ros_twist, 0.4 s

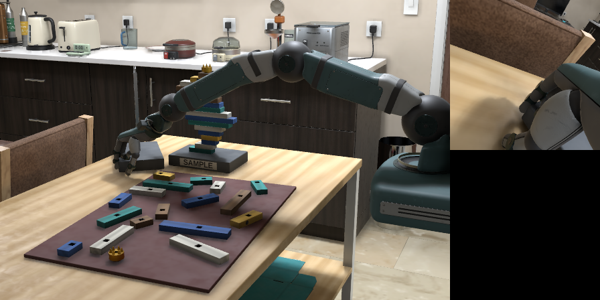R 862 68 22, 20 27 -94, 95 -29 12, 23, tips 15 18 124, 15 68 124, 6 43 74. Base. Camera -112 1377 526, 43 -86 -27, -90 -44 -1

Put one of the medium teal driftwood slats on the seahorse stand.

twist: {linear: {x: 0.004, y: 0.017, z: 0.008}, angular: {x: 0.00, y: 0.01, z: 0.02}}
gripper: {position: 0.020}
thumb: {thumb_x: 0.000, thumb_y: 0.000, thumb_z: 0.000}
index: {index_x: -0.002, index_y: 0.019, index_z: 0.005}
middle: {middle_x: 0.000, middle_y: 0.000, middle_z: 0.000}
cmd_vel: {linear: {x: 0.000, y: 0.000}, angular: {z: 0.000}}
